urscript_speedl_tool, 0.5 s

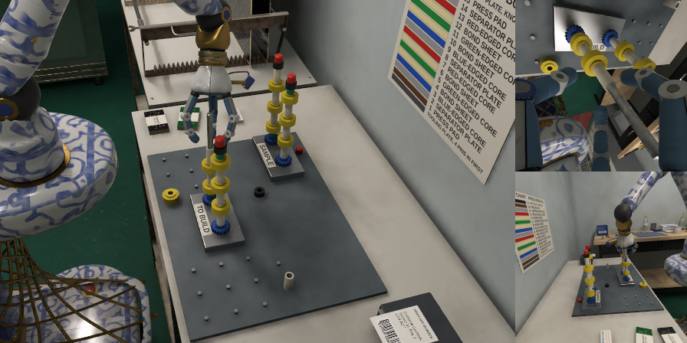R -72 700 886, -1 87 -50, -2 -50 -87, 55, tips 0 -38 147, 29 16 147, -30 17 147. Base. Camera 913, 3 67 74, 100 -4 0

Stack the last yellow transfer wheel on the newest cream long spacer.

speedl(in_tool([-0.070, -0.081, -0.042, 0.31, 0.23, -0.51]), a=5)
rq_move(140)
set_thumb([0.000, 0.005, 0.000])
set_index([0.000, 0.000, 0.000])
set_middle([0.000, 0.000, 0.000])
set_base([0.000, 0.000, 0.000])
